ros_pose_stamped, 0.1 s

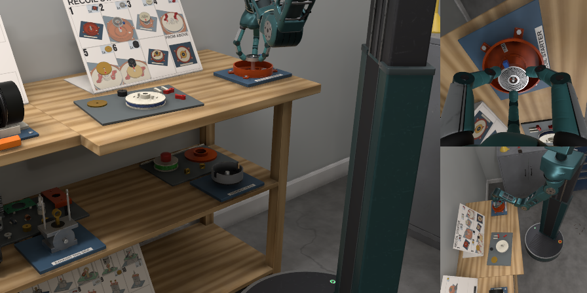R 181 -499 73, 0 0 -100, 23 97 0, 49, tips 0 -34 152, 28 16 152, -28 16 152. Base. Camera 351 1373 555, -3 -92 -40, -100 3 2
pose: {position: {x: 0.1807, y: -0.4991, z: 0.0727}, orientation: {x: 0.115, y: 0.993, z: 0.002, w: 0.002}}
gripper: {position: 0.0493}
thumb: {thumb_x: 0.0000, thumb_y: -0.0338, thumb_z: 0.1522}
index: {index_x: 0.0284, index_y: 0.0164, index_z: 0.1519}
middle: {middle_x: -0.0280, middle_y: 0.0162, middle_z: 0.1522}
base: {forward: 0.0000, left: 0.0000, turn_left: 0.000}

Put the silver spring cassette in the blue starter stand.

pose: {position: {x: 0.1807, y: -0.4993, z: 0.0606}, orientation: {x: 0.115, y: 0.993, z: 0.001, w: 0.002}}
gripper: {position: 0.0345}
thumb: {thumb_x: 0.0000, thumb_y: -0.0212, thumb_z: 0.1486}
index: {index_x: 0.0143, index_y: 0.0063, index_z: 0.1467}
middle: {middle_x: -0.0150, middle_y: 0.0052, middle_z: 0.1462}
base: {forward: 0.0002, left: 0.0000, turn_left: 0.000}
